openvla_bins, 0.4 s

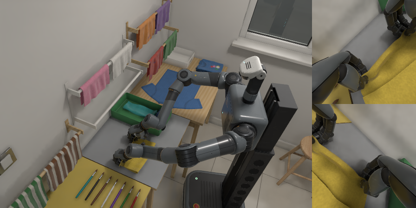R -139 232 1679, -2 74 68, -96 -20 19, 0, tips 18 44 119, 25 60 123, 6 59 122, -14 60 121. L -199 345 1557, -1 75 67, 85 36 -39, 0, tips 19 -44 119, 25 -62 124, 6 -60 123, -14 -58 121. Base. Camera 1346, 7 -73 -68

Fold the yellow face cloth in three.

130 128 128 129 126 130 0 128 130 128 128 126 128 128 126 128 128 127 128 130 129 127 128 128 128 0 128 126 127 128 129 128 128 129 127 128 129 128 128 128 128
